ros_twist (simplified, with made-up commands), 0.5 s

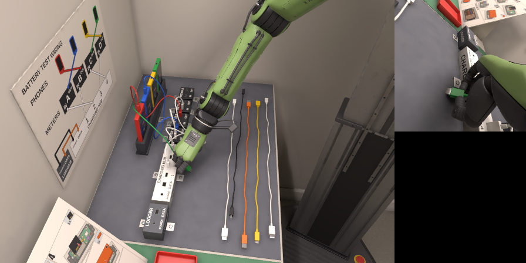R 255 -480 12, 10 -25 -96, 100 2 10, 3, tips 18 34 106, 19 59 109, 6 44 67, -10 40 59. Base. Camera 761 -127 824, -59 -35 -73, -52 86 0

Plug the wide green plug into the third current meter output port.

twist: {linear: {x: 0.003, y: 0.005, z: 0.059}, angular: {x: 0.01, y: 0.13, z: -0.15}}
gripper: {position: 0.000}
thumb: {thumb_x: 0.000, thumb_y: 0.000, thumb_z: 0.000}
index: {index_x: 0.000, index_y: 0.000, index_z: 0.000}
middle: {middle_x: 0.000, middle_y: 0.002, middle_z: -0.006}
ring: {ring_x: 0.000, ring_y: 0.002, ring_z: -0.003}
cmd_vel: {linear: {x: 0.000, y: 0.000}, angular: {z: 0.000}}
